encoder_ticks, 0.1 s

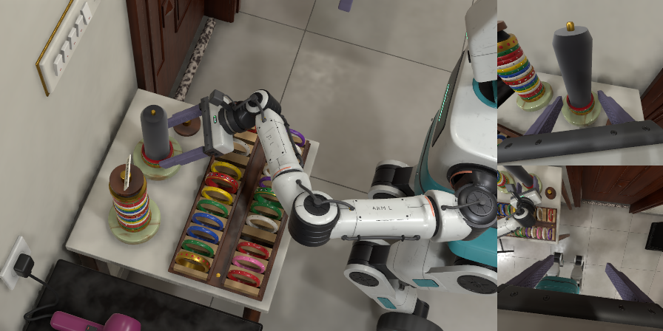R joints 150 12 -116 59 145 -113 45, 408 -109 397, 0 0 -100, 0 -100 0, 128. L joints 95 28 -106 87 38 -76 -81, 700 222 69, 75 33 -56, 43 -90 4, 87. Torso joints 216. Base. Camera 337 941 1531, 10 -45 -89, -94 -33 6
3760,2189,732,2723,3699,760,2558,128,3132,2372,845,3039,2481,1188,1126,87,216,0,0,2048

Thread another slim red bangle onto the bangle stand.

3760,2190,732,2724,3699,760,2558,128,3150,2356,912,3014,2607,1128,1130,87,216,0,0,2048
